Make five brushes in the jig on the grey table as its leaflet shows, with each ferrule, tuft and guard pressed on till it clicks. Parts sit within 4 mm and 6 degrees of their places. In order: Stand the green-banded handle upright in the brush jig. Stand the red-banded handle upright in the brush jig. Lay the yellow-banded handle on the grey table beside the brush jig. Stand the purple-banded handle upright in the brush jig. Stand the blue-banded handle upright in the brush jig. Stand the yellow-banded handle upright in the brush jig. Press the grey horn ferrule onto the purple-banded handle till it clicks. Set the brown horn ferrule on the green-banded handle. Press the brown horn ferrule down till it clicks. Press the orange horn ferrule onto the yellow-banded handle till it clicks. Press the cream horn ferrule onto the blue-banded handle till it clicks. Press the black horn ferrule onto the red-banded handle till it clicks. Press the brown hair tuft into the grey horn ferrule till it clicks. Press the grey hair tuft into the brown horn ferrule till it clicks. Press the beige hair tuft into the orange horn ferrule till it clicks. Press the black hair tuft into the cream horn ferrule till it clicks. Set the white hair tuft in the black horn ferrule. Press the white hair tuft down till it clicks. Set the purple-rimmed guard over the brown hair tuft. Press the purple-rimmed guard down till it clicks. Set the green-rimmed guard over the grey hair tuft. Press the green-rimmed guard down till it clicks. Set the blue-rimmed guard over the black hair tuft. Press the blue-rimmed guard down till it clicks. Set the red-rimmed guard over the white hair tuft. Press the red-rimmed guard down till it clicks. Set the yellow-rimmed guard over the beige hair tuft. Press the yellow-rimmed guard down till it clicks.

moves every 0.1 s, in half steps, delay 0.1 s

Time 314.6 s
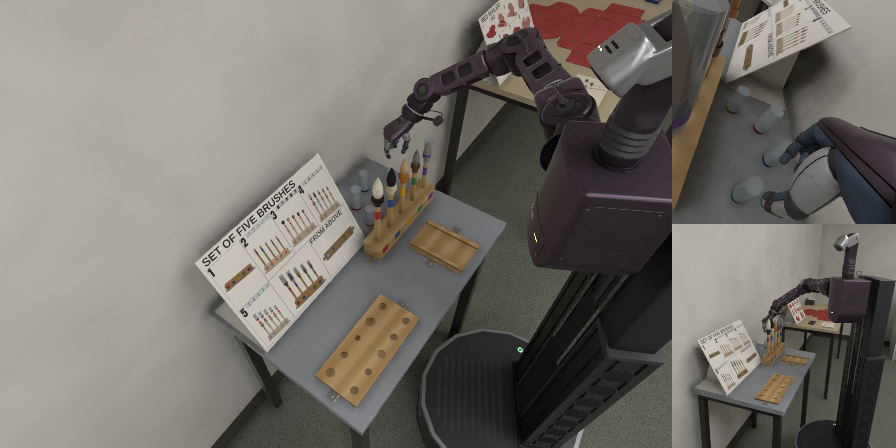C551 R531734503500600499407500462021t512516604i513563605m505537562r492533555l482533549e601652494

R490540497
R497520498
hold
hold
hold
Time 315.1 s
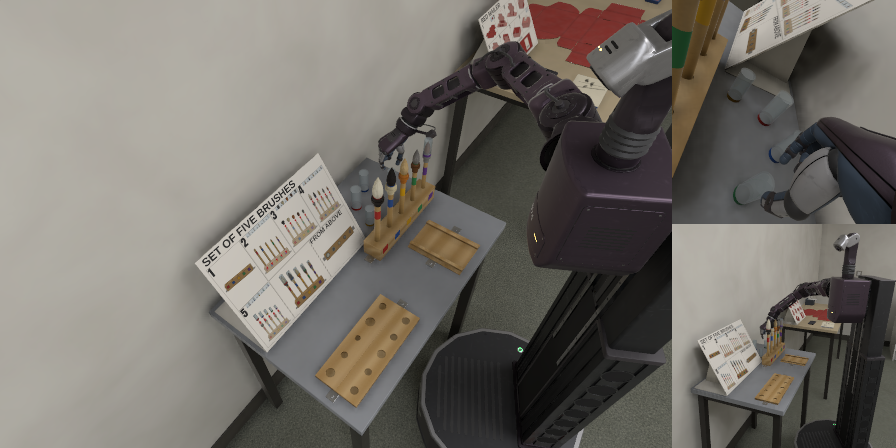C551 R528744503500600500407500463021t512516604i513563605m505537562r492533555l482533550e595658492

hold
hold
R501496498
hold
hold
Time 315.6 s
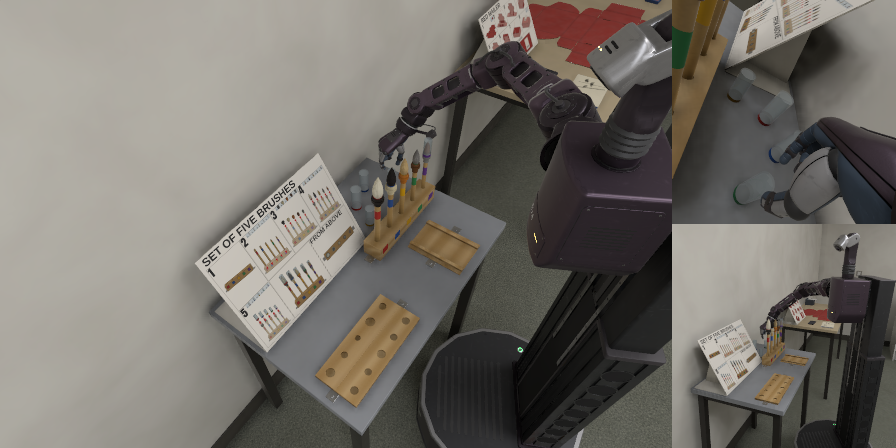C551 R528744503500600500407500463021t512516604i513563605m505537562r492533555l482533550e596658492

hold
R501518496
R502538497
R502544497
R500532497
R500516497
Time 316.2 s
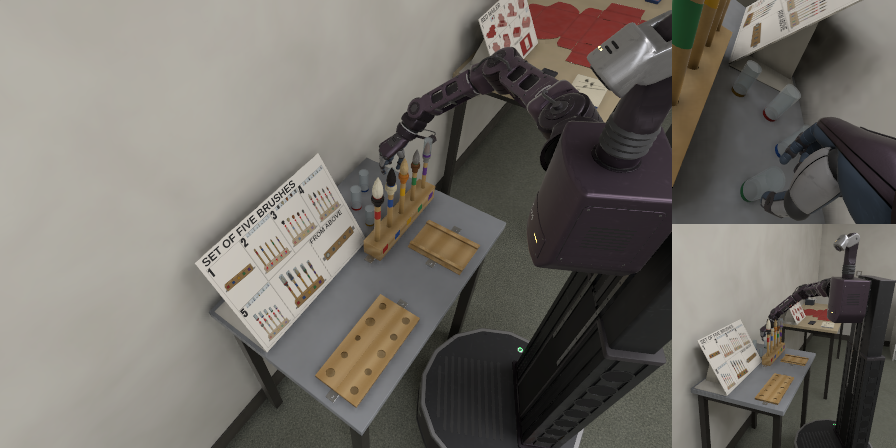C551 R528750503500600500407500463021t512516604i513563605m505537562r492533555l482533550e593663491

R500504497
hold
Rt500505500i500496500
R501500498
Rt500505500i500496500
